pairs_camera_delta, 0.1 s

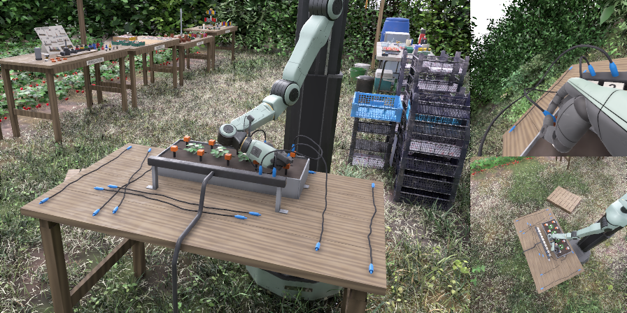R 212 10 1592, 86 26 44, 31 42 -85, 0, tips 23 44 128, 25 67 131, 8 54 76, -13 51 68. Base. Camera 1507, 3 -93 -38

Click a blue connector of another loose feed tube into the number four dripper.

position x=-2 y=+5 z=+2 rotation rx=+0.3 ry=+0.1 rz=+0.0 grip=+1 thumb thumb_x=+2 thumb_y=+23 thumb_z=-14 index index_x=+5 index_y=-24 index_z=-17
